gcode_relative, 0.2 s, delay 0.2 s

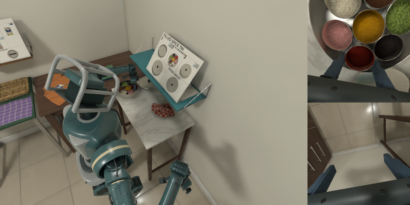R 302 -388 204, 17 0 -99, 0 100 0, 110. L 475 508 63, 6 -3 -100, 46 89 0, 61. Base. Camera 46 -544 1084, 34 58 -74, 86 -51 1

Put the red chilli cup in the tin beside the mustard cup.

T2 G91 G1 X0.0 Y0.1 Z-4.5 A0.0 B0.0 C0.0 S55.9
